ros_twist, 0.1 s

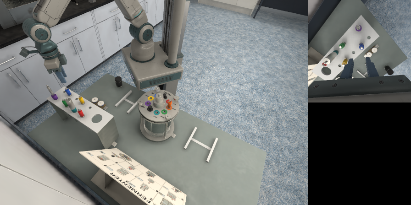R 512 179 331, -1 0 -100, -8 -100 0, 32. Base. Camera 343 852 840, -26 -58 -77, -93 38 3

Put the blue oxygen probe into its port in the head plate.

twist: {linear: {x: 0.041, y: -0.024, z: -0.187}, angular: {x: 0.00, y: 0.00, z: 0.00}}
gripper: {position: 0.032}
cmd_vel: {linear: {x: 0.000, y: 0.000}, angular: {z: 0.00}}
